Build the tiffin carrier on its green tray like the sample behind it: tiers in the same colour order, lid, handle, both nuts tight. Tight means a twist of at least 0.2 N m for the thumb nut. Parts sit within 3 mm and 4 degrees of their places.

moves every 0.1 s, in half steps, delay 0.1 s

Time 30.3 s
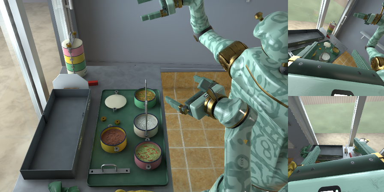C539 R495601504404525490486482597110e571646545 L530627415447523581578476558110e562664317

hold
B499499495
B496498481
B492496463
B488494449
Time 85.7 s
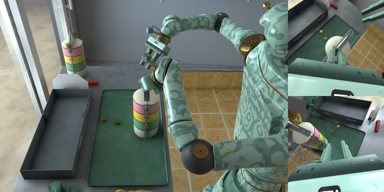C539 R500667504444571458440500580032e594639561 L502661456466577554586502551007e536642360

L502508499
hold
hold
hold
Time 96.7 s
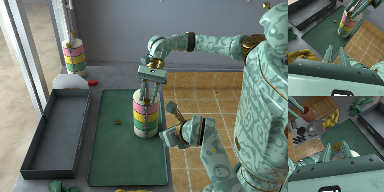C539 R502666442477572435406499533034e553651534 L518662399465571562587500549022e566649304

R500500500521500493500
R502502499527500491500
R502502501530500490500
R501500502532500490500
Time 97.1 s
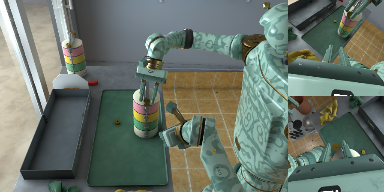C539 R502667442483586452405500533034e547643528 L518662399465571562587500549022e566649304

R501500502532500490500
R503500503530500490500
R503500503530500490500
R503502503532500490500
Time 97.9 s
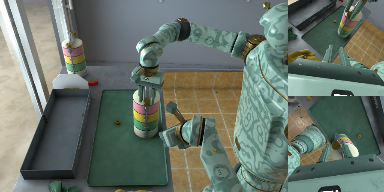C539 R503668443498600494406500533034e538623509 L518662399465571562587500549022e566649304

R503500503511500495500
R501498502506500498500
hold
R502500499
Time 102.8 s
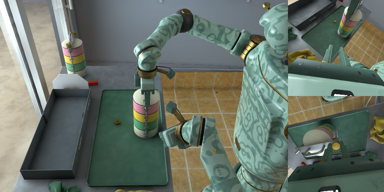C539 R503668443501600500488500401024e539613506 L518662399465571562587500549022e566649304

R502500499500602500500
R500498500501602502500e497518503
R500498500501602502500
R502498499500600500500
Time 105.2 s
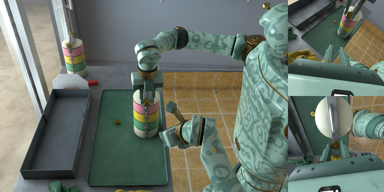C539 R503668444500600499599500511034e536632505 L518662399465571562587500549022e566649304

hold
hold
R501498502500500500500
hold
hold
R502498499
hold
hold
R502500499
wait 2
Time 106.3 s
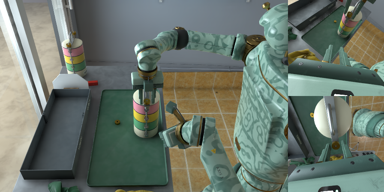C539 R503668444500600499599500511034e536632505 L518662399465571562587500549022e566649304

R502498499
hold
R502498499500492500500
R502500499500454500500
R500500500500416500500
R501498502500398500500
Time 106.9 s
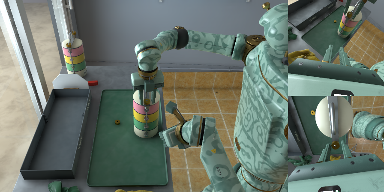C539 R503668443500600500594500535034e536629506 L518662399465571562587500549022e566649304

R501498502500396500500
R502498501500394500500
R502498499500394500500
R500498500500396500500
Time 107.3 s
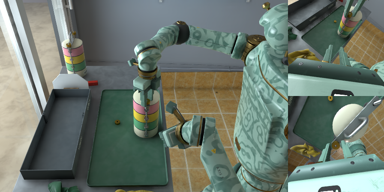C539 R504668444501600500539500592034e537624506 L518662399465571562587500549022e566649304

R500498500500394500500
R502498501500394500500
R502498501500396500500e503490503
R500498500500396500500
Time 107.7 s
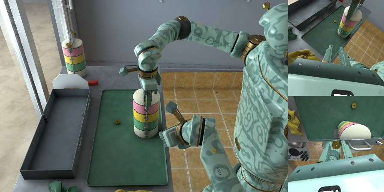C539 R504668444500600500451500587034e537620507 L518662399465571562587500549022e566649304

R500500500499394498500
R502500499499394498500
R502498499500396500500
R502498499500394500500
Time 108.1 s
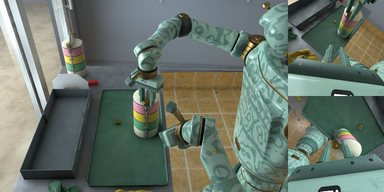C539 R503668443501600500406501534034e538616506 L518662399465571562587500549022e566649304

R500498500500394500500
R500500500500394500500
R500498500500394500500
R502498501500396500500
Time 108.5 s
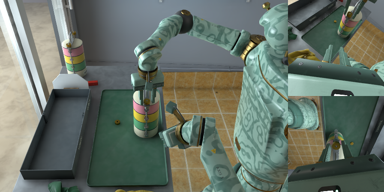C539 R503668443500600500411500455034e539613506 L518662399465571562587500549022e566649304

R502498501499396498500
R500500500499394498500e502496501
R500500500500394500500
R502500499500396500500
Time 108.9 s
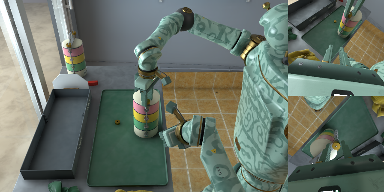C539 R503668443500600499472499404034e540611506 L518662399465571562587500549022e566649304

R502498499500402500500
R500498500500438500500
hold
hold
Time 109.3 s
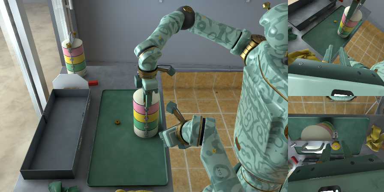C539 R503668443500600499528499404034e540610506 L518662399465571562587500549022e566649304

hold
R502498499500500500466
hold
hold
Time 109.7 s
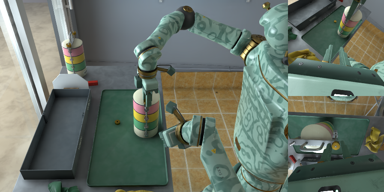C539 R503668443501600499528499404024e540610506 L518662399465571562587500549022e566649304

hold
R502498499501524502500
R502498499501566502500
R502498499500596500500
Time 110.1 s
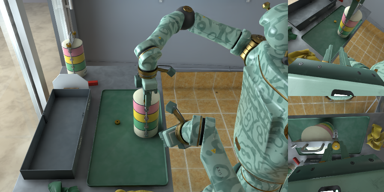C539 R503668443500600499505499400024e540610506 L518662399465571562587500549022e566649304

R502498499500604500500
R502498499500604500500
R502498499500604500500e497516503
R502498499500604500500
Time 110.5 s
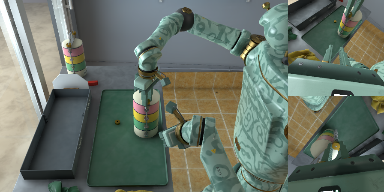C539 R503668443500600500432500427024e539613506 L518662399465571562587500549022e566649304

R502498499500604500500
R502498499500604500500
R502498501500604500500
R502498501500604500500
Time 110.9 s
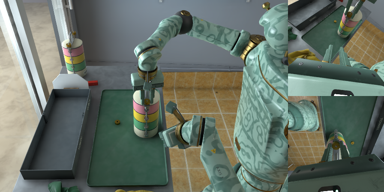C539 R503668443500600500400500498024e538615506 L518662399465571562587500549022e566649304

R502500499500604500500
R502500499500604500500
R502498501500604500500
R502498501500604500500e497524503
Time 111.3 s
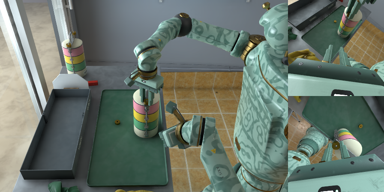C539 R503668443501600500429501571024e538618507 L518662399465571562587500549022e566649304

R502500499500604500500
R502500499500604500500
R502500499501604502500
R502500499500604500500
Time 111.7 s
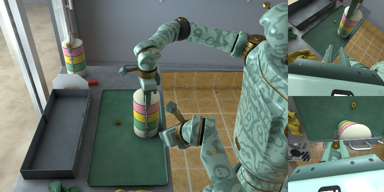C539 R503668443500600500502500600024e537623507 L518662399465571562587500549022e566649304

R502498499500604500500
R502500499500604500500
R502500499500604500500
R502500499500604500500
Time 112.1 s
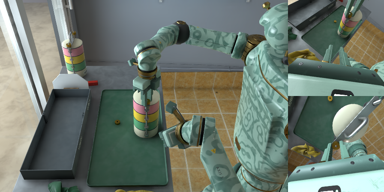C539 R503668444500600500573500568024e536627506 L518662399465571562587500549022e566649304

R502498499500604500500
R502500499500604500500e497528495
R502500499500604500500e497520497
R502500499500602500500e500506500
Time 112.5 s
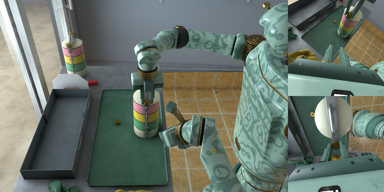C539 R503668444501600500600499494024e536631505 L518662399465571562587500549022e566649304

R502500499500602500500
R502500499500604500500e499510498
R502500499500604500500
R502498499500580500510
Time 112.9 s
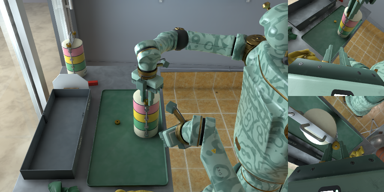C539 R503668444501600499566499425024e536633505 L518662399465571562587500549022e566649304

R500498500500538500500
hold
R502500499
hold
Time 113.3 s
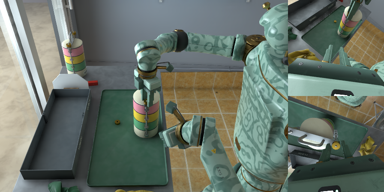C539 R503668444501600499552499415034e536634505 L518662399465571562587500549022e566649304

hold
hold
R500498500500456500500
R500498500500412500500
R500498500500396500500
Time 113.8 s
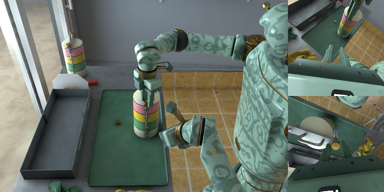C539 R503668444501600499571499429034e536632505 L518662399465571562587500549022e566649304

R502498499498396501500
R502500501498396501500
R502500501500396500500
R500498500501396502500
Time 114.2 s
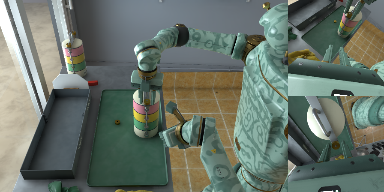C539 R503668444501600499600499502034e536627506 L518662399465571562587500549022e566649304

R500498500500396500500
R502498499500396500500e502486501
R502498499500398500500
R501500502500398500500
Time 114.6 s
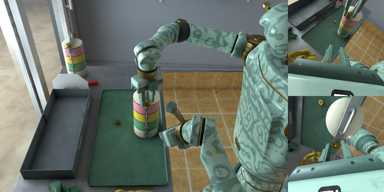C539 R503668443501600499568500573034e537623507 L518662399465571562587500549022e566649304

R500498500500396500500
R500498500500396500500
R502498499500396500500
R502498501498396501500
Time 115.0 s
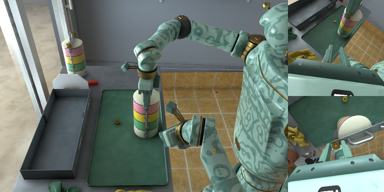C539 R503668443501600500495500600034e538618506 L518662399465571562587500549022e566649304

R502498501498396501500
R500500500500396500500
R500500500500396500500
R502498499500396500500
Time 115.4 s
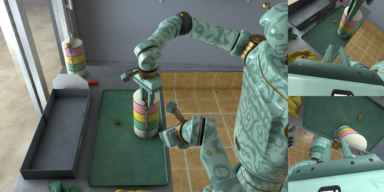C539 R503668443500600499425501566034e539615507 L518662399465571562587500549022e566649304

R502498501500396500500e499496498
R500498500500396500500
R500500500500396500500
R502498499500396500500
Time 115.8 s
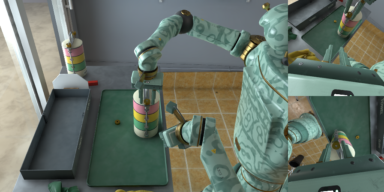C539 R503668443500600499400500492034e539613506 L518662399465571562587500549022e566649304

R502498499500396500500
R500498500500396500500
R500498500500396500500
R501500502500396500500
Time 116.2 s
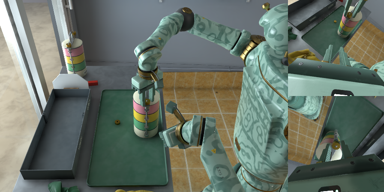C539 R503668443500600499437500422034e540610506 L518662399465571562587500549022e566649304

R502500501500396500500
R502498499500396500500
R502498499500404500500
R500498500500440500500
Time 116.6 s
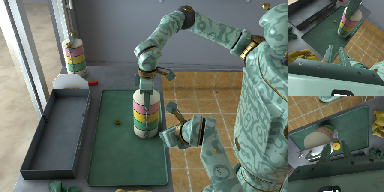C539 R503668443500600499511499401034e540608506 L518662399465571562587500549022e566649304

hold
hold
R502500499
hold
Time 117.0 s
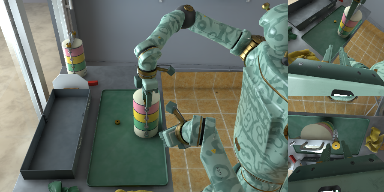C539 R503668443500600499528499404034e540608506 L518662399465571562587500549022e566649304

hold
R502500499500500500466
R502500499502506499500
R502498499500544500500
R502498499500584500500
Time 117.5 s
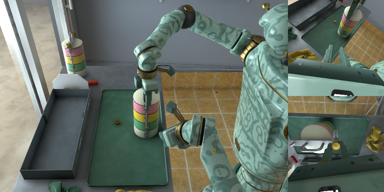C539 R503668443500600499514499401024e540608506 L518662399465571562587500549022e566649304

R502498499500600500500
R502498499500602500500
R502498499500602500500
R502498499500602500500
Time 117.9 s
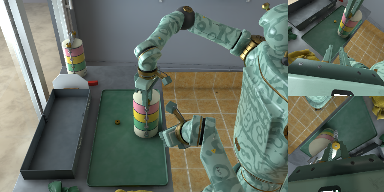C539 R503668443500600499441500420024e540610506 L518662399465571562587500549022e566649304

R502498499500602500500
R502498499500604500500e496514501
R502498499500604500500
R502498499500598500500
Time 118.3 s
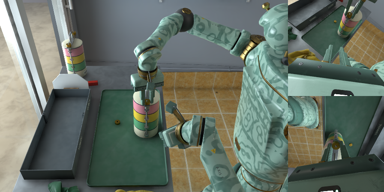C539 R503668443500600499401500486024e539613506 L518662399465571562587500549022e566649304

R502498499500572500500
R502498499500548500500
R502498499500536500500
R502498499500534500500
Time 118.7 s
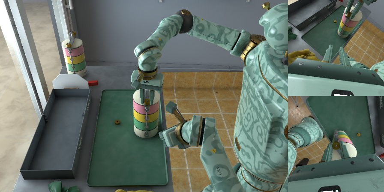C539 R503668443500600499404501530024e539614506 L518662399465571562587500549022e566649304

R502498499500534500500
R502498499500538500500
R502498499500562500500
R502498499500588500500
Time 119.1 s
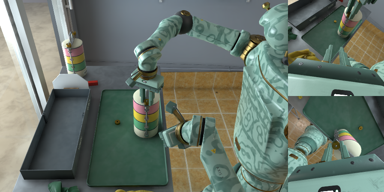C539 R503668443500600499427501568024e538615507 L518662399465571562587500549022e566649304

R502498499500600500500
R502498499500604500500e497522503
R502498499500604500500
R502500499500602500500
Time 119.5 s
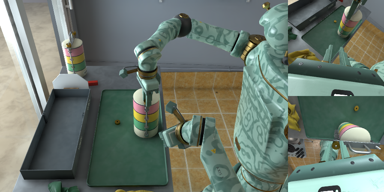C539 R503668443500600499488501599024e538619507 L518662399465571562587500549022e566649304

R502498499500602500500
R502498499500602500500
R502498499500602500500
R502500499500602500500
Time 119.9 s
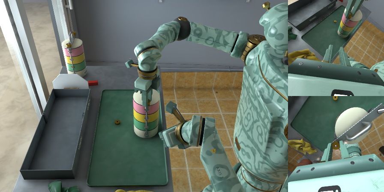C539 R503668443500600499561500579024e537622507 L518662399465571562587500549022e566649304

R502500499500604500500
R502498499500602500500
R502498499500602500500
R502500499500602500500
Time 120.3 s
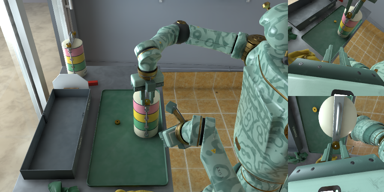C539 R503668444500600500599500512024e537626506 L518662399465571562587500549022e566649304

R502500499500602500500e497528497
R502498499500604500500
R502500499500602500500
R502500499498596501510
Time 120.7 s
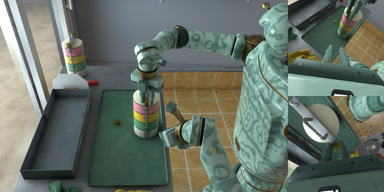C539 R503668444500600500578500438024e536632505 L518662399465571562587500549022e566649304

R502500499498560501500
hold
hold
hold
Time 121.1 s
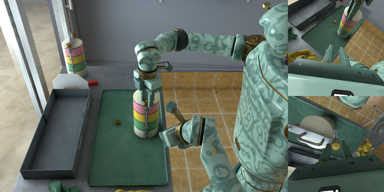C539 R503669443500600499559499420034e536634505 L518662399465571562587500549022e566649304

hold
R500498500500456500500
R500498500500412500500
R502498499501398502500
R502498501501398502500
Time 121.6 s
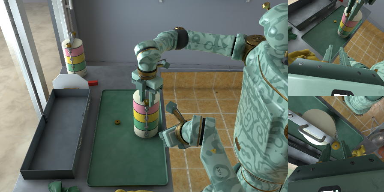C539 R503669443500600499588499452034e536630506 L518662399465571562587500549022e566649304

R501498502500398500500
R500498500500398500500
R500498500500398500500
R502498499500398500500e502486501
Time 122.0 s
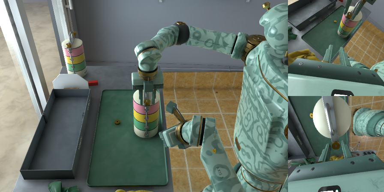C539 R503668443500600499596500528034e537625507 L518662399465571562587500549022e566649304

R502498501500398500500
R501498502500398500500
R500500500500398500500
R502500499500398500500
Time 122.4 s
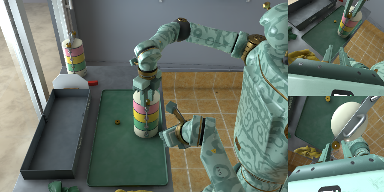C539 R503668444501600499548500588034e537621507 L518662399465571562587500549022e566649304

R502498499500398500500
R500498500498398501500
R500500500500396500500
R502498501501398502500
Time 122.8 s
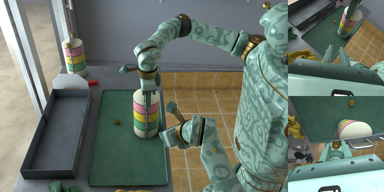C539 R503669443501600499471501596034e538617507 L518662399465571562587500549022e566649304

R502498499500398500500
R500498500500396500500
R500498500500398500500
R502498501500398500500e502492501
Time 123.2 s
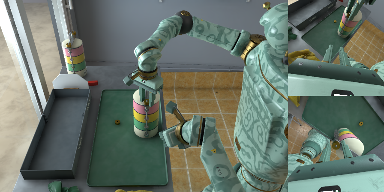C539 R503669443500600500411501546034e539614506 L518662399465571562587500549022e566649304

R502500501500398500500
R500500500500398500500
R500498500500396500500
R502498499500398500500
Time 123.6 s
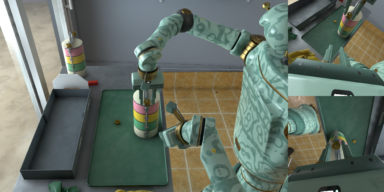C539 R503669443500600500408500460034e539612506 L518662399465571562587500549022e566649304

R502498499500398500500
R500498500500398500500
R500498500500398500500
R502500501502398499500
